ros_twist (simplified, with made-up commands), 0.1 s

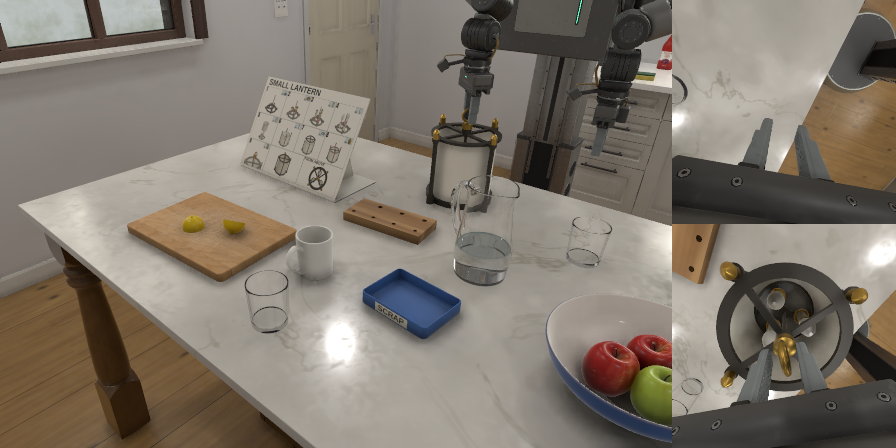R 567 -18 233, 0 0 -100, -70 -72 0, 30. L 448 283 181, -1 0 -100, -99 -13 1, 28. Base. Camera 1782 543 622, -67 -57 -48, -65 76 0

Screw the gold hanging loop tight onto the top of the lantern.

right_twist: {linear: {x: -0.001, y: -0.002, z: 0.026}, angular: {x: 0.00, y: 0.00, z: 0.00}}
right_gripper: {position: 0.030}
left_twist: {linear: {x: 0.000, y: 0.000, z: 0.000}, angular: {x: 0.00, y: 0.00, z: 0.00}}
left_gripper: {position: 0.028}
cmd_vel: {linear: {x: 0.000, y: 0.000}, angular: {z: 0.00}}
